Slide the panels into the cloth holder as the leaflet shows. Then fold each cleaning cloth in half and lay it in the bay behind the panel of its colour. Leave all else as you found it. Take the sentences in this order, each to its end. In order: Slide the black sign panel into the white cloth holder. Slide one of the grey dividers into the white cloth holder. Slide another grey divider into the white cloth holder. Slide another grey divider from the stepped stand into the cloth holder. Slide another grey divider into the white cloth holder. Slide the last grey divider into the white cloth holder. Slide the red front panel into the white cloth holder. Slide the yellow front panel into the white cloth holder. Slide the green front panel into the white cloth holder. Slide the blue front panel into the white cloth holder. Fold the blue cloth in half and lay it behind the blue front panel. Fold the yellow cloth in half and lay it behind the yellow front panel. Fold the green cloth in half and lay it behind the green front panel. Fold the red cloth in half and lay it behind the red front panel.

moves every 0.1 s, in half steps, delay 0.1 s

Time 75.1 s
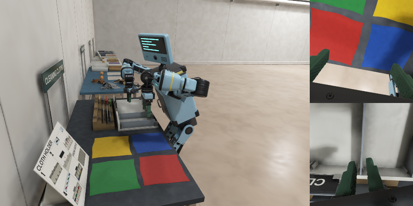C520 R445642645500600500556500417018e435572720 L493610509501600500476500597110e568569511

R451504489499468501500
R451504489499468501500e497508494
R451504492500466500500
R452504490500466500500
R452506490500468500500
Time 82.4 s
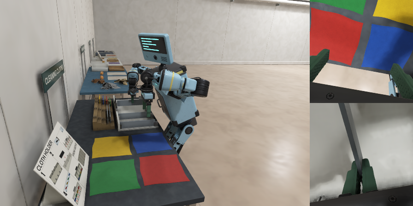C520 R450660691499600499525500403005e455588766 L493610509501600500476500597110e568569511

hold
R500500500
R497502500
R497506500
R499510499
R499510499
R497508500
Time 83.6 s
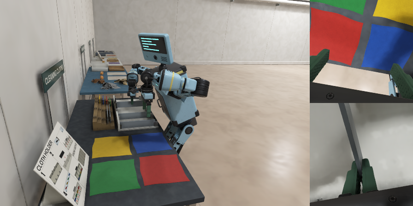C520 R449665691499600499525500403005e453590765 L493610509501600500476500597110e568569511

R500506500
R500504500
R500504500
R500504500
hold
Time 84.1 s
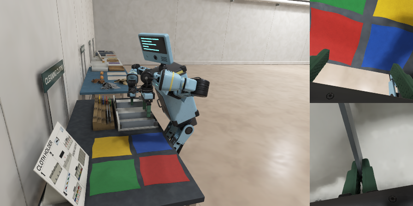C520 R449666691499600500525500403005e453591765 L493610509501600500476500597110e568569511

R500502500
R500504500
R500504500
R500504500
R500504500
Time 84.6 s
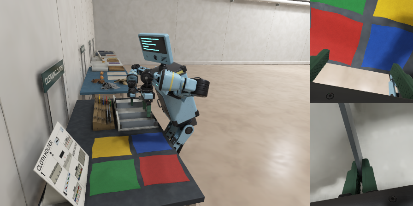C520 R449667691499600500525500403005e453591765 L493610509501600500476500597110e568569511

R500506500
R500508500
R501510501
R500510500
R500510500
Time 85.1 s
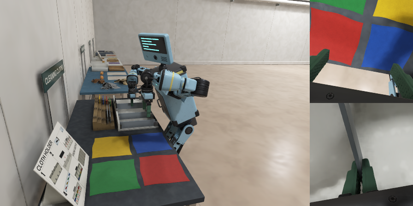C520 R449670691499600500525500403005e453593765 L493610509501600500476500597110e568569511

R500510500
R500510500e497498500
R500510500e496498496
R500510500
R500510500
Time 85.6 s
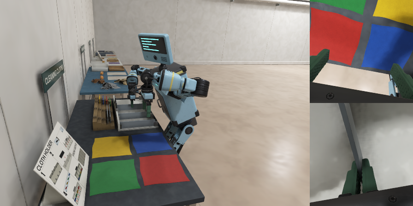C520 R449673691499600500525500403005e452593764 L493610509501600500476500597110e568569511

R500510500
R500510500
R500510500
R500508500
R500506500
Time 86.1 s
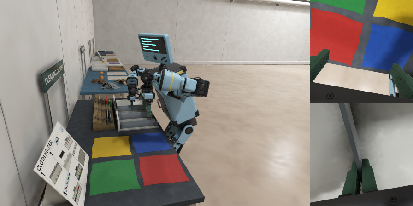C520 R449675691499600500525500403005e451595763 L493610509501600500476500597110e568569511

R501504499
R501502499
R500502500
R500504500
hold
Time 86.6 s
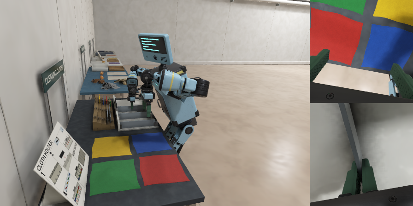C520 R449677691499600500525500403005e451595763 L493610509501600500476500597110e568569511

R500500500
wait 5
R500500500500500500510
R500500500500500500508
hold
hold
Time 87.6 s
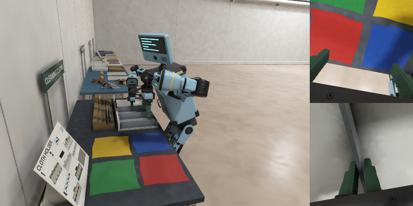C520 R449677691500600500525500403013e451595763 L493610509501600500476500597110e568569511

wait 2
R500488500
R500472500
R500450500
R499430501
R499420501
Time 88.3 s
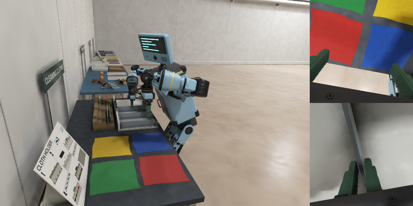C520 R449668691499600500525500403013e453591765 L493610509501600500476500597110e568569511

R499416499e513458507
R496416496500498500500
R492418491500494500500
R482432481501482499500
R470448468501472499500
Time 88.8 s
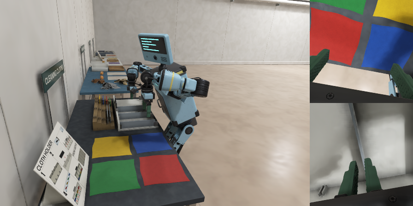C520 R448646690499600499529499404013e455581765 L493610509501600500476500597110e568569511

R464470459500468500500
R463488458500466500500
R464498459500466500500
R464502459500466500500e473490460
R463502458499466501500e474490458
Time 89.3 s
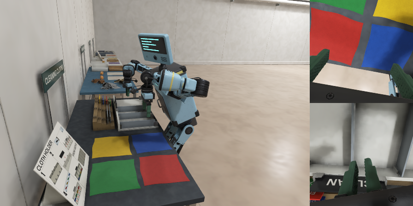C520 R438640679500600500557500418013e447578754 L493610509501600500476500597110e568569511

R463502458499466501500
R463502461500466500500
R463504461500466500500
R463500458499466501500
R466502458499466501500
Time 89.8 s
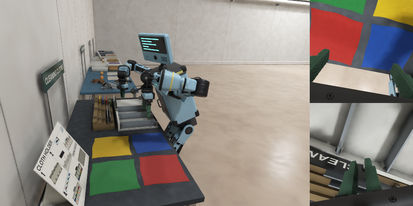C520 R428640668500600499580500441013e440578742 L493610509501600500476500597110e568569511

R464502459500466500500
R464502459500466500500
R464500459499466501500
R464502459499466501500
R463502458500468500500e487502454
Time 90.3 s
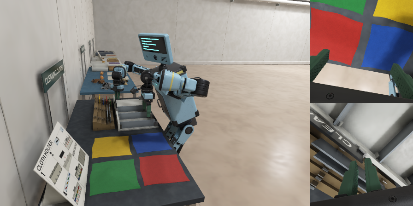C520 R418641657500600499595500470013e435580730 L493610509501600500476500597110e568569511

R463500458500468500500e488502453
R464500459499466501500e490504454
R464502459499466501500
R464506459499466501500
R464510459499466501500
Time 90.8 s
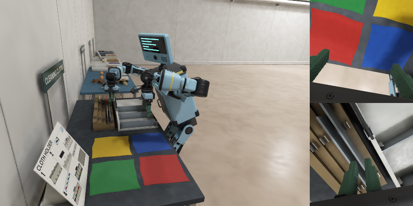C520 R408641645500600499600500501013e432581717 L493610509501600500476500597110e568569511

R466526461501468501500
R470546465501472501500
R482564478500482500500
R493572493
R499558501499498501500
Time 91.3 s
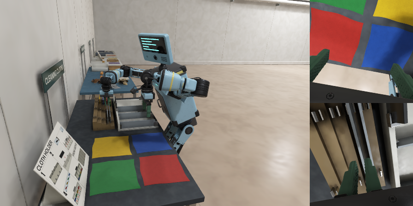C520 R401653637500600500597500525013e430590707 L493610509501600500476500597110e568569511

R500536500
R500516500
hold
hold
hold
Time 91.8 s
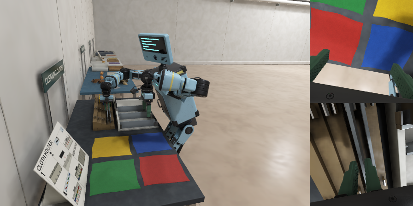C520 R400660637500600499597501525013e430592708 L493610509501600500476500597110e568569511

R500504500
R500508500
R500514500
R500516500
R501518501
R501518501
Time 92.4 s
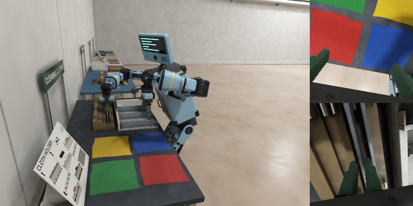C520 R400663637500600499597501525013e430594707 L493610509501600500476500597110e568569511

R500520500500502500500
R500518500
R500514500
R500510500
hold
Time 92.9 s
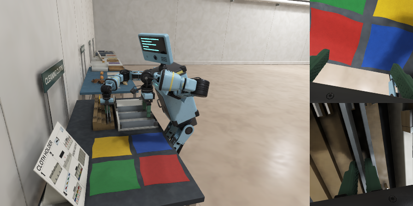C520 R400667637500600499597501524013e430597707 L493610509501600500476500597110e568569511

hold
hold
R500500500500500500487
hold
hold
hold
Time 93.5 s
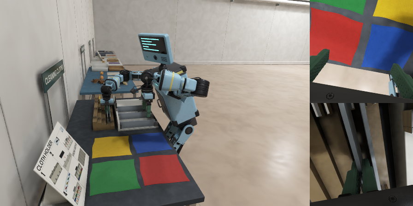C520 R400668637500600499597501524005e430597707 L493610509501600500476500597110e568569511

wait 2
R500488500
R500472500
R500446500e500464500
R500424500
R500412500
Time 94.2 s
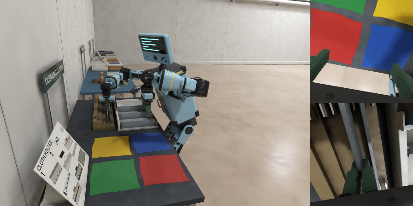C520 R400654637499600499597501524005e430590708 L493610509501600500476500597110e568569511

R501412504500502500500
R508422520501510499500
R516434540501518499500
R523460559500526500500
R527482569500532500500
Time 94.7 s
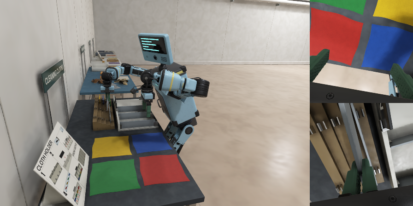C520 R404638645499600499599501512005e432580717 L493610509501600500476500597110e568569511

R529496574500534500500
R531498573500534500500
R531500573501534499500e522492573
R528500573501534499500e525494570
R529500571500532500500e528500570
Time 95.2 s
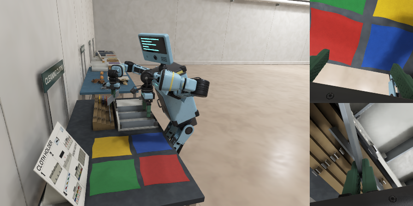C520 R412637665499600499598501479005e438579738 L493610509501600500476500597110e568569511

R531500573500532500500e532502572
R529498574501534499500e536498570
R528498573500534497500
R529498571500534500500
R531500573500534500500
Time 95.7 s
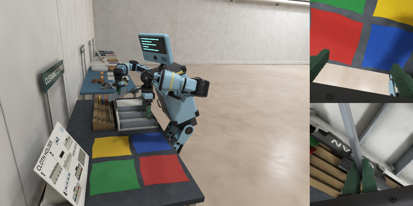C520 R420637685499600499586501449005e448580757 L493610509501600500476500597110e568569511

R531498573500534500500
R529498571501532499500
R529500571501532499500
R528500573500534500500
R528498573500534500500
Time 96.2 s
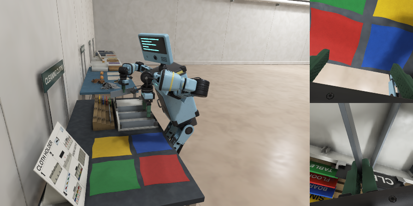C520 R428637705499600499566500425005e464586774 L493610509501600500476500597110e568569511

R531498573501534499500
R531498573501532499500
R529500571500532500500
R529506571500534500500
R527514569500532500500
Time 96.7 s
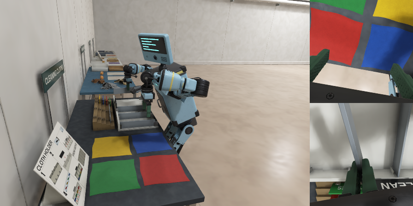C520 R437638725499600499538500408005e484595786 L493610509501600500476500597110e568569511

R518540554501524499500
R509566536501518499500
R502580517
R498578504
R497558500
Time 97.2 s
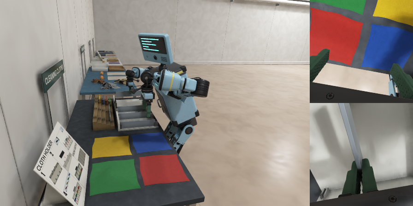C520 R439655734499600500525500403005e493599789 L493610509501600500476500597110e568569511

R497534500
R499516499
hold
hold
hold
R500502500
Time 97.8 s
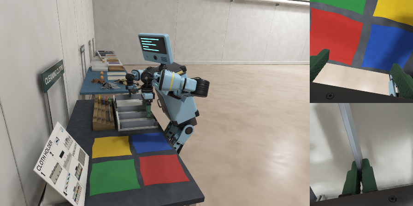C520 R439660734499600500525500403005e493600789 L493610509501600500476500597110e568569511

R500506500499502501500
R500510500
R500510500
R499510499
R499510499
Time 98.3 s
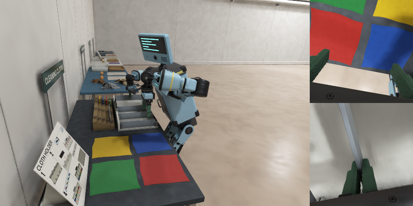C520 R439662734498600499524500403005e493600789 L493610509501600500476500597110e568569511

R497508500
R497508500
R497508500
R499508499
R499506499
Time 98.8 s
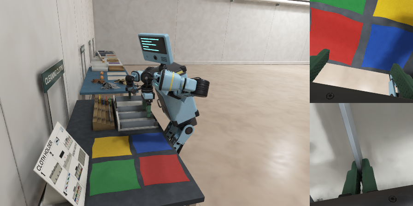C520 R438665734499600499524500403005e492600789 L493610509501600500476500597110e568569511

R500506500
R500504500
R500504500
hold
R500502500
